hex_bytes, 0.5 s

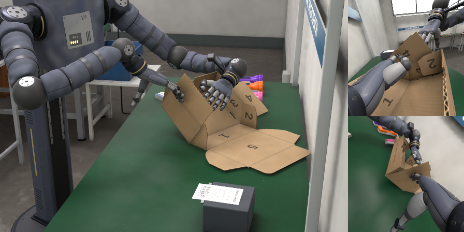R -64 576 1550, 1 100 0, 93 -1 37, 96, tips 17 -30 115, 22 128 111, 4 130 116, -15 127 112, -37 123 86. L 93 624 1629, -60 76 -26, 7 37 93, 48, tips 49 -85 64, 27 -143 97, 4 -154 102, -17 -145 97, -39 -125 83. Base. Camera 1478, 0 37 93, 100 1 0

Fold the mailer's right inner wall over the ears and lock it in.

80080080080080080000080080080081D82D7D18068587EA7FF81F7EA8008008008008008008008008007F3800800800800800800800800800800800800800800800800800800
